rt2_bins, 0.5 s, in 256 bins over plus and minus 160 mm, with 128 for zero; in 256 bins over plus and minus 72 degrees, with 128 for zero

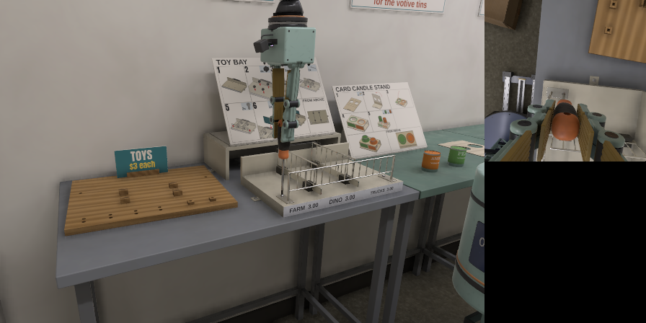R 533 -343 213, 0 0 -100, -3 -100 0, 31. Base. Camera 1001 391 411, -41 -86 -31, -90 43 0

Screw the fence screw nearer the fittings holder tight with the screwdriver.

0 126 128 128 128 128 49 223 128 128 128
